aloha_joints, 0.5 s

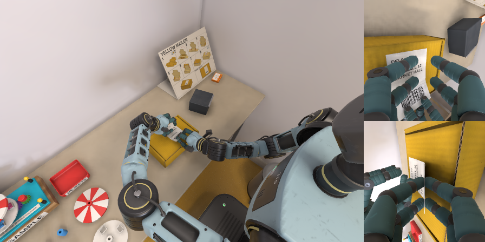R joints 12 10 -51 117 -31 -82 -127, 491 -36 880, 84 -4 -54, -54 2 -84, 0, tips 19 -5 130, 19 6 130, -19 6 130, -19 -5 130. L joints 84 18 -101 62 -51 50 -62, 572 -43 892, 1 -67 -74, 2 -74 67, 17, tips 19 17 131, 19 -17 131, -19 -17 131, -19 17 131. Torso joints 674. Base. Camera 214 301 1595, 38 -46 -80, -75 -67 3
[1.470, 0.305, -1.764, 1.081, -0.898, 0.873, -1.082, 0.15, 0.019, 0.017, 0.131, 0.019, -0.017, 0.131, -0.019, -0.017, 0.131, -0.019, 0.017, 0.131, 0.202, 0.182, -0.892, 2.036, -0.535, -1.423, -2.224, 0.00, 0.019, -0.005, 0.130, 0.019, 0.006, 0.130, -0.019, 0.006, 0.130, -0.019, -0.005, 0.130, 0.674, 0.000, 0.000, 0.000]

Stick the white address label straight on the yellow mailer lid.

[1.426, 0.279, -1.762, 1.038, -0.903, 0.850, -1.110, 0.16, 0.019, 0.017, 0.131, 0.019, -0.017, 0.131, -0.019, -0.016, 0.132, -0.019, 0.017, 0.132, 0.204, 0.179, -0.890, 2.031, -0.529, -1.423, -2.226, 0.00, 0.019, 0.006, 0.125, 0.019, -0.011, 0.121, -0.019, -0.011, 0.121, -0.019, 0.011, 0.121, 0.674, 0.000, 0.000, 0.000]
